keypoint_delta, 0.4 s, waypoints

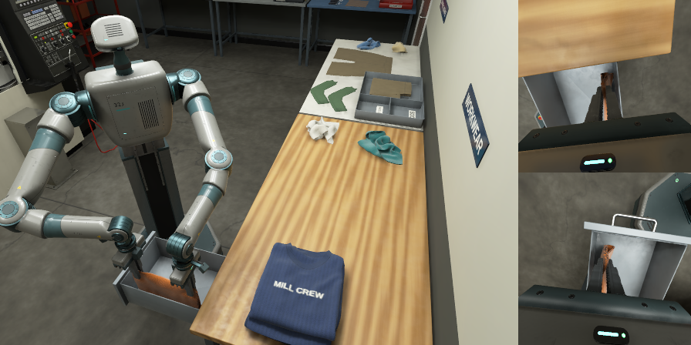R -485 1131 777, 0 100 0, 33 0 94, 9. L -270 1132 701, 0 100 0, -33 0 -94, 9. Base. Camera 1941, -1 63 77, 100 2 0

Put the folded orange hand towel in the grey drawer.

R498533499502500504499500496 L499534497503499506500499498 B500500499
